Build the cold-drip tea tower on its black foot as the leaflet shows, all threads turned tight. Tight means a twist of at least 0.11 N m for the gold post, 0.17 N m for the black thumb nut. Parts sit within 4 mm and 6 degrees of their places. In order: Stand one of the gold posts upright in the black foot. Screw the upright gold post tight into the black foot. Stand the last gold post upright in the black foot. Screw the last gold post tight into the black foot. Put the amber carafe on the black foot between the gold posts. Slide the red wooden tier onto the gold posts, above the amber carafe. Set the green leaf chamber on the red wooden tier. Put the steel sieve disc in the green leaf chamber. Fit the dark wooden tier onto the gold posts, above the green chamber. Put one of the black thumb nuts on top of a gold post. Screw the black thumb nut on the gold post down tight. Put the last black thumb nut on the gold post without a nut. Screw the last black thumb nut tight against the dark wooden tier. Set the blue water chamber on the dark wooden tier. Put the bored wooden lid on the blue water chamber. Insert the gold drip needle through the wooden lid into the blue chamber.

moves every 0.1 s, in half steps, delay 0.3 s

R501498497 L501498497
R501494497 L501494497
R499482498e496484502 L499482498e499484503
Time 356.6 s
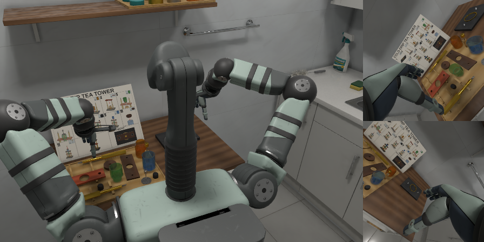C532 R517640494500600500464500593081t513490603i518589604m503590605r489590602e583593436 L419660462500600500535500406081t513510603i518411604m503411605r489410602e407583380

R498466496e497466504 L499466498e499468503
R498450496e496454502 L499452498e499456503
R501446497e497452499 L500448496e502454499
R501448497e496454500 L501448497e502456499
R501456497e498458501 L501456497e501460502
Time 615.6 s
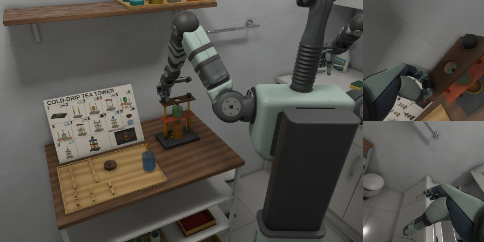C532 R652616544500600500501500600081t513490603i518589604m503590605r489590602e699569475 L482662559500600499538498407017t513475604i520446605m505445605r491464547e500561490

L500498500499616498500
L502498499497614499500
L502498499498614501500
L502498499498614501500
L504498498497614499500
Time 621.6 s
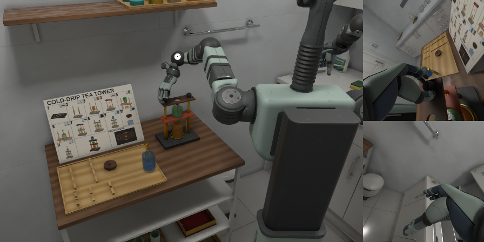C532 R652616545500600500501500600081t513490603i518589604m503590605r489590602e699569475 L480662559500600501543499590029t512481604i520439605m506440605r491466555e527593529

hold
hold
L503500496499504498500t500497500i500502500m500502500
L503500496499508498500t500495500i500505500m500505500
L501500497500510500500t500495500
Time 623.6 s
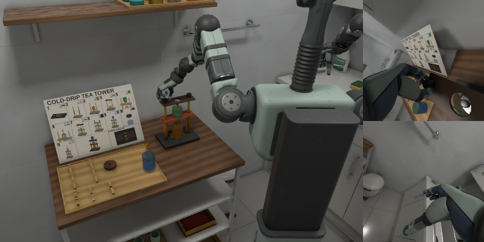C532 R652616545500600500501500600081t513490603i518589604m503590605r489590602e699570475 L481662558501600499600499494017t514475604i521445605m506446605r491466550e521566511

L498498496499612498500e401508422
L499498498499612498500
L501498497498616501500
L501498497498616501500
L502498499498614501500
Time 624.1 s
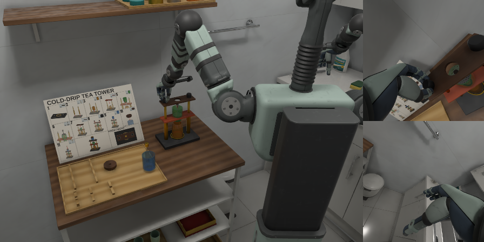C532 R652616545500600500501500600081t513490603i518589604m503590605r489590602e699569475 L481662559500600499539499408017t512474604i520445605m506445605r491464547e497562488

L502498499498616501500
L503498496498616501500t503483494
L503498496497614499500
L503498496497616499500
L503498496497616499500
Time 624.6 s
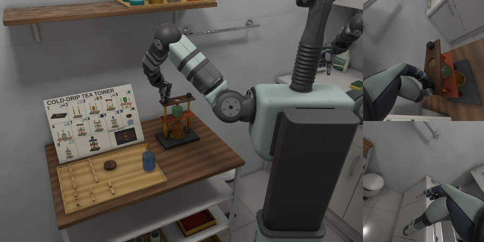C532 R652616545500600500501500600081t513490603i518589604m503590605r489590602e699569475 L481662559499600500442500419017t511475604i520446605m506446605r491464547e486573490

L504498496496614500500
L504498496496614502500
L503498496498614501500e525570564
L502498495497614499500
L502498495497614499500e548534556
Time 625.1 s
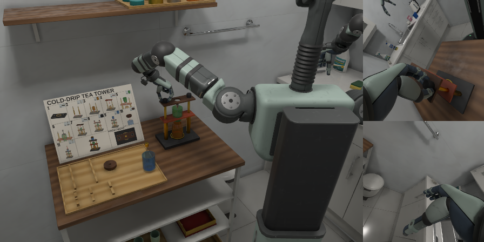C532 R651616545500600500501500600081t513490603i518589604m503590605r489590602e699569475 L480661560500600501400500508017t513475604i520446605m506446605r491464547e485593506

L502498495498614501500e560506553
L502496495498614501500e565488546
L502498495498614501500
L502498495500608500500
L500498496500598500500e563492531
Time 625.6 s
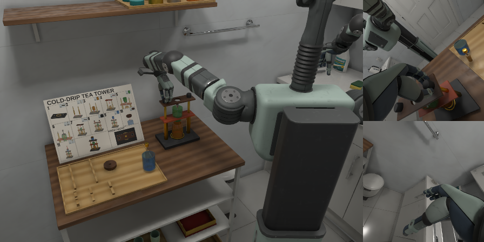C532 R652616545500600500501500600081t513490603i518589604m503590605r489590602e699569475 L480661559500600501446499584017t513475604i520446605m506446605r491464547e494600517

L500498496499578498500e563494529
L503496496497544499500
hold
Lt499482494m499507497
hold
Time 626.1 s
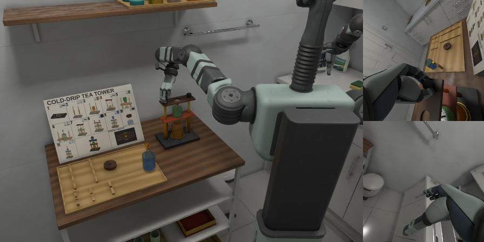C532 R652616545500600500501500600081t513490603i518589604m503590605r489590602e699570475 L480661559501600501536499593017t514476604i520446605m506446605r491464547e511597526

Lt499489497i499506499m500504499
L500498496500496500500t500498500i500501500m501501500
L500498496500492500500t501500500i500499500m501500500e502494499
L500498496502490499500t501500500m500499500
L501498497502490499500t500500499i500499500
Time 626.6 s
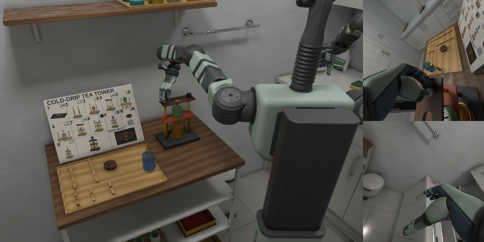C532 R652616545500600500501500600081t513490603i518589604m503590605r489590602e699570475 L480661559501600500537500593018t514476604i520445605m505446605r491464547e511597526

L500498496500490500500t500501500i500499500m500499500
L501498497501478502500t500503499i500496499m501496499
L501498497501448502500t500504500i500496500
L501500497503422501500t500503500i500498500m500497500r500500501
L500500496502410499500r500501504
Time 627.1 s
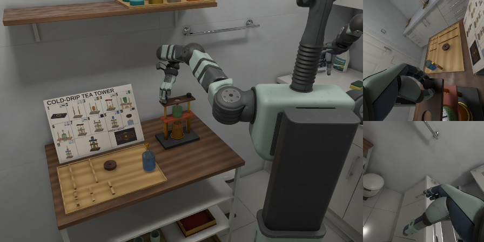C532 R652616545500600500501500600081t513490603i518589604m503590605r489590602e699569475 L480661559501600500530499596022t514478604i520443606m505444605r491464547e511595525

L498498496501410502500t499501500r500501504
L498498496501408502500r500501505
L501498497501422502500r500501504
L503498496500456500500r500501504
hold
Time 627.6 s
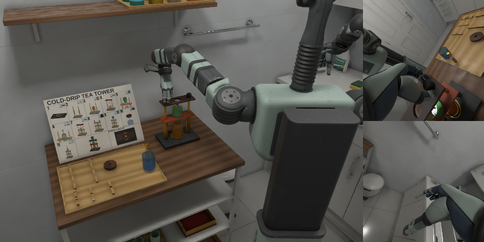C532 R652616545500600500501500600081t513490603i518589604m503590605r489590602e699569475 L480661559501600501467499594029t514481604i520440605m506440605r491465550e501595520

hold
Lm500499500
hold
hold
L502500499
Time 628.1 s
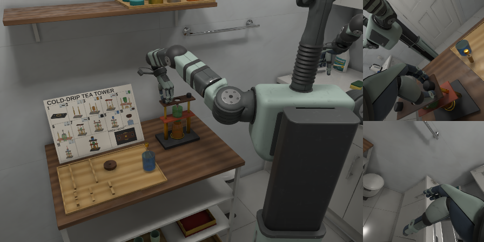C532 R652616545500600500501500600081t513490603i518589604m503590605r489590602e699569475 L480661559500600500436500576029t513482604i520440605m505440605r491466555e495595516

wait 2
L501498497
hold
Lt500498500i499503500m500502500
L502498495502504499500t500496500i499505500m500504500
L502498495502508499500i500505500m500504500
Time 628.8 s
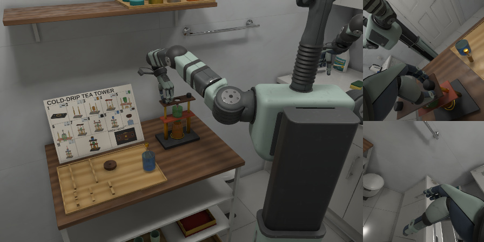C532 R652616545500600500501500600081t513490603i518589604m503590605r489590602e699569475 L480661559500600500436500577029t513482604i520440605m506439605r491466555e496595516

L500498496500510500500t500497500i500505500m500505500
L501498497500510500500t499497500i500504500m500505500
L501498497500510500500t500501500i500501500m500502500
L501498497501520502500t500494499i499504499m500501499r500500499
L501498497500540500500t501487497i499507498m499504498r500500498
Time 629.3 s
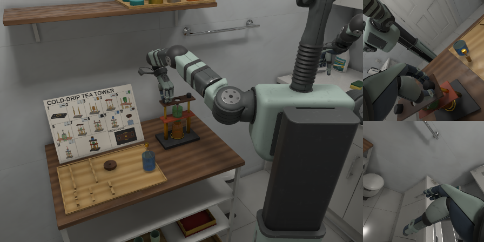C532 R652616545500600500501500600081t513490603i518589604m503590605r489590602e699569475 L480661559501600501440500580021t513478604i520445606m506445605r491466555e496595517

L503498496500558500500r500500497
L503498496498568501500t500487496i499509497m500506498
L503498496498568501500m500506498r500500498
L503498496500570500500t498487496i499509497r500500498
L503498496499568498500m500506498r500500498
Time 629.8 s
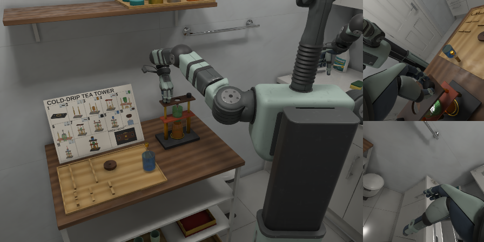C532 R652616545500600500501500600081t513490603i518589604m503590605r489590602e699569475 L480661559500600501475499597017t515476604i520446605m505446605r491466553e502595521

L501498497499568498500t497485495i498510497r500500498
L501498497500558500500t496483495i498511497m500507498r500500498e547510523
L503498496500534500500t496482494m500507497r500499498
Lt495482494r500499498
Lt494483494
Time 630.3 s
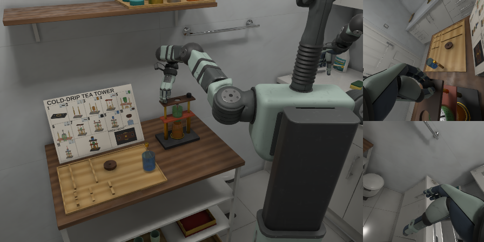C532 R652616545500600500501500600081t513490603i518589604m503590605r489590602e699569475 L479661559501600501533499595016t517476604i520447605m504447605r491466550e513596526

Lr500499499
Lt496490497i499507498m501504498
L503498496500496500500t499498500i500501500m500501500r500500501
L503498496500492500500t500501500i500499500m500499500r500501501
L501498497498492501500
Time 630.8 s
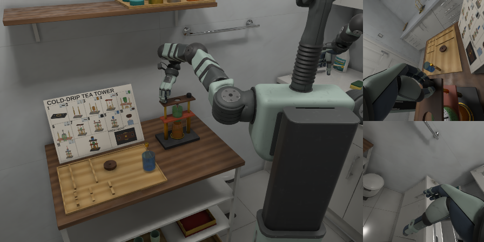C532 R652616545500600500501500600081t513490603i518589604m503590605r489590602e699569475 L480661559501600501537499593016t517475604i520446606m504447605r491465548e514596527

L501498497497492499500t499500500i500499500m500499500
L501498497497490499500t499501500m500499500
L501498497497474499500t499504500i500496500m500496500
L501500497500440500500t499505500i499496500m500496500
L500500496502408499500t500503500
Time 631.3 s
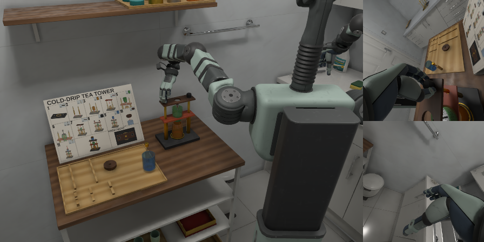C532 R652616545500600500501500600081t513490603i518589604m503590605r489590602e699569475 L480661559501600499530501596020t518477604i520444606m504445605r491466549e512595526

L498498496503392501500t498501500i500498499m500498500r500500503
L498498496501402502500t497500500r500501505
L500498496500442500500t497500500m501499500
L503498496500480500500t497500500r500500504
L504498498
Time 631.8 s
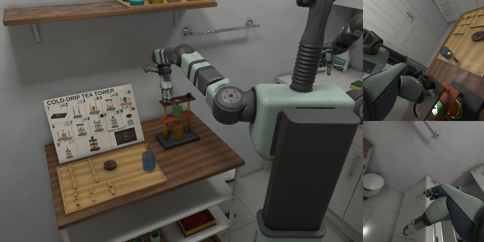C532 R652616545500600500501500600081t513490603i518589604m503590605r489590602e699569475 L480661559503600500458502591028t516481604i520440605m504441605r491466551e499596519

hold
Lt500498500i500501500m500502500r500500501
L501500497500506500500t500495500i500505500m500505500
L501500497500510500500i500504500
L501498497500510500500t500496500i500504500m500505500
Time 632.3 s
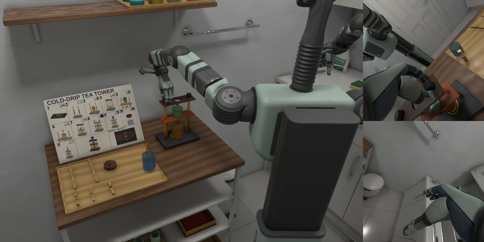C532 R652616545500600500501500600081t513490603i518589604m503590605r489590602e699569475 L480661559503600500450502587028t513481604i520439605m505441605r491466555e498596518

L503498496500510500500t500501500i500504500m500504500
L503498496500510500500i500504500m499500500
L503500496500518500500t500498500i500499500m500501500
L501500497500540500500t501488497i499503499m500504498r500500499
L501498497500562500500t501484495i499506498m500507497r500500497
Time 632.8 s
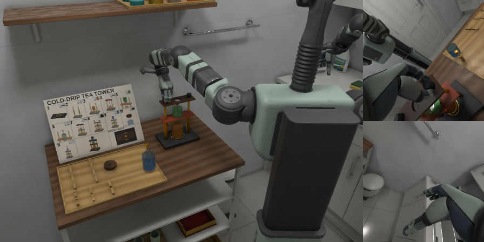C532 R652616545500600500501500600081t513490603i518589604m503590605r489590602e699569475 L480661559503600499457502590021t513479605i520445605m505446605r491466556e499596519

L502498499500572500500t500489497i500504499m500505498
L503498496500574500500t499489497i500506498m500505498
L500498496500576500500t497487497i499509498m500506498r500500498
L498498496500566500500t497485496i499511497r500500498
L498498496498540501500t496483494i498512496m500506497r500500498
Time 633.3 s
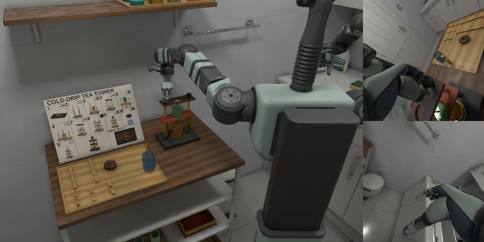C532 R652616545500600500501500600081t513490603i518589604m503590605r489590602e699569475 L481661559502600499508501600017t516475604i520443605m505448604r491466553e507595524

L496498497t495481493i498514496m500507497r500500498
L496498497500502500500t493481493r500500498
Lr500499498
Lt495488496i499509497m501504498r500500499
L496498497500496500500t499497499i500502499m500501499r500500501
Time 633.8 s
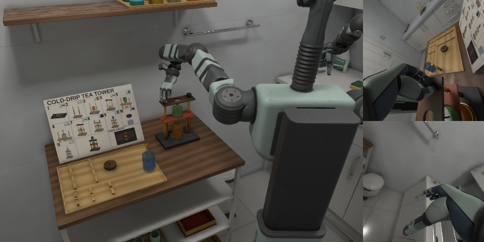C532 R652616545500600500501500600081t513490603i518589604m503590605r489590602e699569475 L480661559501600497538502593015t518474604i520443606m504449604r492466550e514596527

L496498497500492500500t500501500i500499500m500499500
L496498497502488499500m500499500
L498498496503488501500t500501500i500499500m500498500
L498498496501490502500i500499500
L499498498501478502500t500503500i500496500m500496500
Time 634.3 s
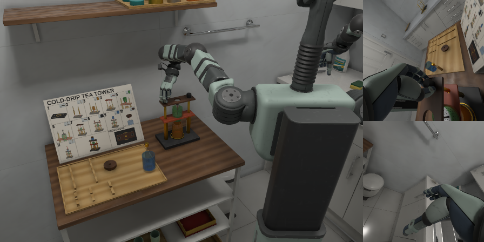C532 R652616545500600500501500600081t513490603i518589604m503590605r489590602e699569475 L480661559502600497533502594018t519476604i520442606m504449605r492466550e513595526

L496498497503446501500t500504500m500495500
L498500496503414501500i500498500m500495500
L500500496502398499500i500501500
L500498496502408499500t497501500m501498500r500500503
L500498496500446500500t496501500m501498500r500500504
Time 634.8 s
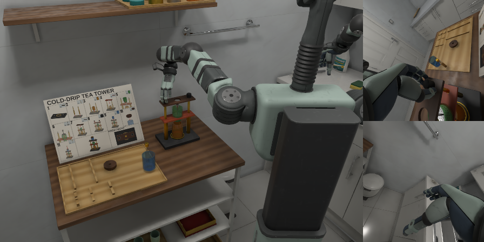C532 R652616545500600500501500600081t513490603i518589604m503590605r489590602e699569475 L480661559502600499497501600027t519480604i520438606m503443605r491466550e506595523

L501498497t495501500r500500504
Lm501499501
Lr500500502
hold
Lt499500500i500502500m500501500
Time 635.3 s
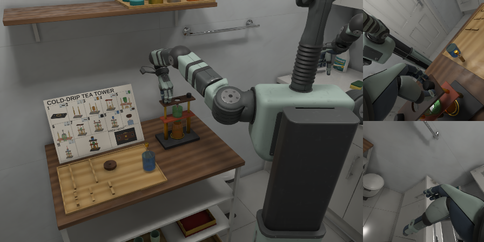C532 R652616545500600500501500600081t513490603i518589604m503590605r489590602e699569475 L480661559503600499456502590029t514481604i520440606m505440605r491466554e499596519

L502498495500502500500t499496500i500505500m500505500
L502498495500506500500t500495500i500506500m500506500
L503500496500510500500i500506500m500506500
L503500496500510500500t500499499i500501499m500501499
L503498496500510500500t501490497i499505498m500503498r500500499
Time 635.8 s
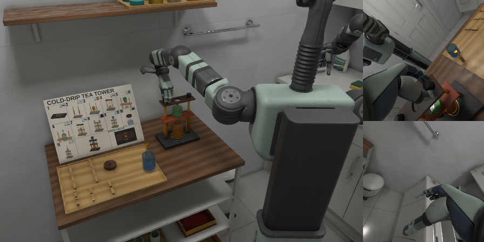C532 R652616545500600500501500600081t513490603i518589604m503590605r489590602e699569475 L480661559503600499457502590024t513479604i520443606m505443606r491466555e499596519

L501498497500510500500t502479493i499509497m500508496r500500497
L501498497500526500500t502473490i498513496m500511495
L503498496500550500500t502476491
L502498495500564500500t501483495i499510497m499507497r500500498
L500498496500568500500t500481494i499512496m499508497r500500498e546492522
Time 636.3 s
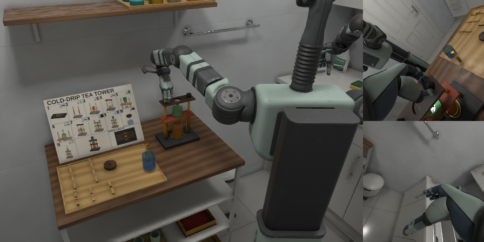C532 R652616545500600500501500600081t513490603i518589604m503590605r489590602e699569475 L480661559503600499466502594017t513476604i520446605m505447604r491466554e500596520

L498498496500570500500t498478492i499514496r500500498
L498498496500568500500t496476490i499515495m500508497r500500498
L498498496499550498500t495476490i498516494r500500498
Lt494476490r500499498
L497498499500506500500t492477490r500499498
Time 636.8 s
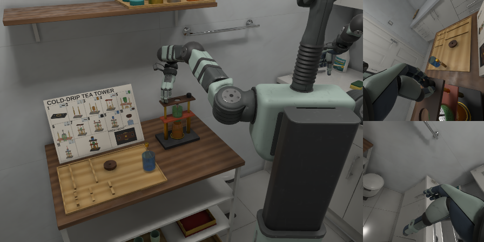C532 R652616544500600500501500600081t513490603i518589604m503590605r489590602e699569475 L481662559501600498528501596015t519474604i519445606m504450604r492466550e513594526

hold
Lt496480492i500515495m501505497r500499499
L496498497503498501500t495491497i500507498m501502498
L496498497503494501500t499500500i499500500m499500500r500500501
L496496497500490500500t499501500i499500500m500499500r500501501
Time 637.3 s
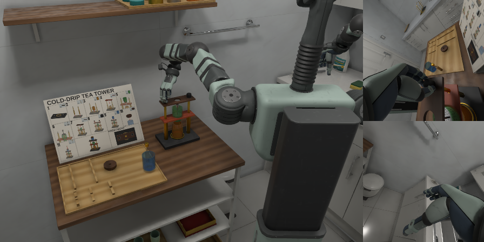C532 R652616545500600500501500600081t513490603i518589604m503590605r489590602e699569475 L481662559502600497537502593014t520474604i518444605m504451604r491465548e515595527

L496498497500490500500i500499500m500499500
L496498497500490500500t499500500m500499500
L499498498503490501500t500501500i500498500m500498500
L499498498503466501500t499504500i500495500m500494500r500500501
L499500498503432501500t496505500i501496500m501491500r500501504
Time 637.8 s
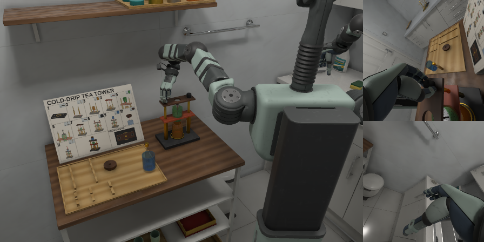C532 R652616545500600500501500600081t513490603i518589604m503590605r489590602e699569475 L480661559502600497532502595018t520477604i518443606m504449604r491465548e514595526

L498500496500408500500t495504500i502498499m501491500r500501505
L498498496500404500500i502501500m501496501r500501505
L500498496500430500500t497500500m501500501r500500503
L502498495501468502500
Lr500500501
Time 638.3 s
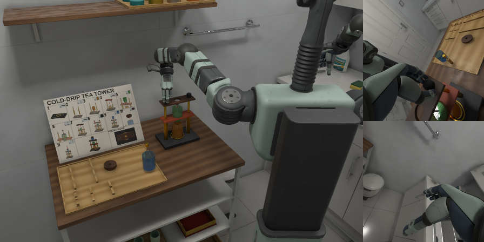C532 R652616545500600500501500600081t513490603i518589604m503590605r489590602e699570475 L480661559503600499473502596030t515481604i519439605m504439605r492466553e502596521

L504498498
hold
Li500502500m500501500
L501498497502502499500t499497501i500505500m500504500
L501498497502506499500i500506500m500505500
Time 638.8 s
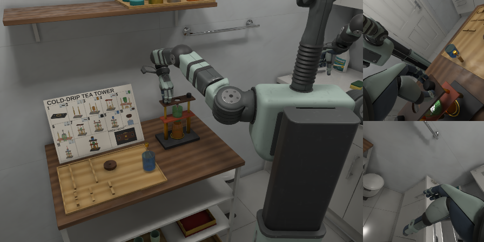C532 R652616545500600500501500600081t513490603i518589604m503590605r489590602e699569475 L480661559502600499459502591029t513481604i520440606m505440605r492466555e500595520

L501498497500510500500t500496500i500506500m500505500
L501500497500510500500t500494500i500505500m500505500
L501500497500510500500t501493498i500504499m500502499
L501498497500510500500t501487496i499507497m500505497r500500498
L501498497500526500500t502480493i498510496m500508496
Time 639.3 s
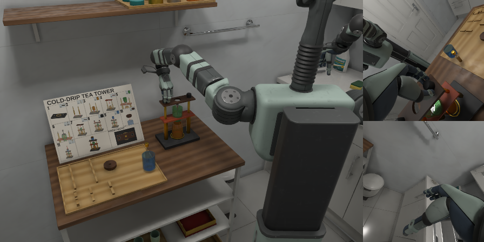C532 R652616545500600500501500600081t513490603i518589604m503590605r489590602e699569475 L480661559503600499465501593020t513478605i520445606m505445606r492466555e501596520

L501498497500548500500t501480493i498511496m500509496r500500497
L503498496500562500500t501480492i498512496
L503498496498564501500t500477491i498514495m499510496r500500498
L500496496498564501500t500475489i498516494m499510495r500500498
L496498497500566500500t498473488i498517493m500510495r500500498
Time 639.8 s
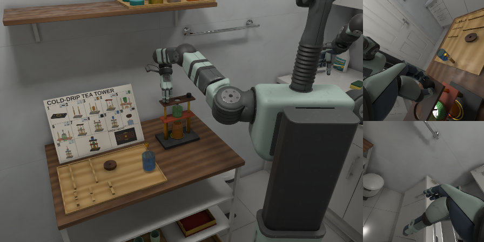C532 R652616545500600500501500600081t513490603i518589604m503590605r489590602e699569475 L480661559502600499495501600016t515475604i520445605m505447604r492466552e506595523

L498496496499548498500i499518494r500500498
L496496497t494474489i499519493m501508496r500499498
Lt492475489r500499498
Lt491476490m500507497
Lt495478491i498517494m500506497r500499499
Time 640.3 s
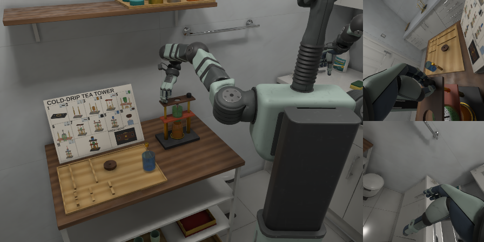C532 R652616545500600500501500600081t513490603i518589604m503590605r489590602e699569475 L481662559502600497537502593014t520474603i519444605m505450604r492466550e514595527

Lt495490497i500508498m500502499
L495494498t500500499i501500500m500499500r500500501
Lt500501500i501499500r500501501
L495494498m500499500
L496484497t499500500i499500500m500499500
L498472496t500501500i499498500m500498500
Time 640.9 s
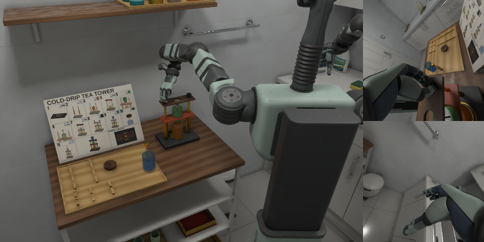C532 R652616545500600500501500600081t513490603i518589604m503590605r489590602e699569475 L480661559502600497537502593018t521476604i520442606m505449604r492465549e515595527

L490460476503488501500t499505500i500495500m501494499r500500501
L482454446503470501500t496509500i500492499m501489499r500500504
L470468412501452502500t494511501i500490500m500487501r500501505
L464496391501440502500t495512501i500490500m500488501e485460474
L461530385501436502500t496512500i501489500m500489501r500500503e494480487
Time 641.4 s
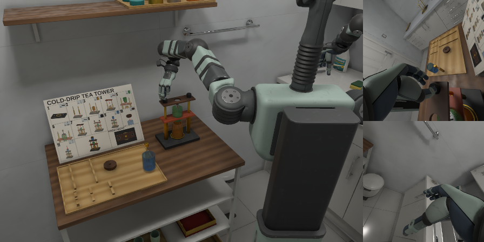C532 R652616545500600500501500600081t513490603i518589604m503590605r489590602e699569475 L478654555502600498529501596029t519481604i519438606m505441604r492466550e513588524

L464552393501434502500t498512500i501489500m500489500e487498493
L470570399501434502500t498511500i500490500m500489500
L472578404501436502500t499507500i500495500m500493500
L474582408501436502500
L477584409501436502500
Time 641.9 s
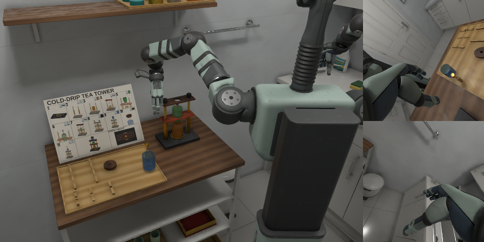C532 R652616544500600500501500600081t513490603i518589604m503590605r489590602e699569475 L470661530501600500478501598062t513497605i520422606m505424605r492466555e511583520

L481582413501440502500
L485580425501448502500
L492566453501468502500
L498552479500486500500
L503528496
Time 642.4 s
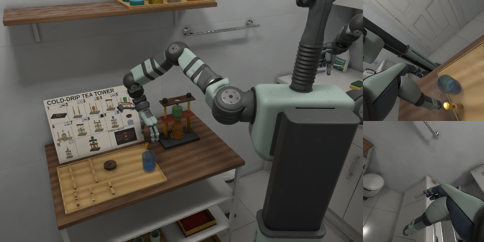C532 R651616544500600500501500600081t513490603i518589604m503590605r489590602e699570475 L464683508500600500430500571071t513502605i520419606m505419605r492466555e497591516

hold
L502498499
hold
hold
L503516501
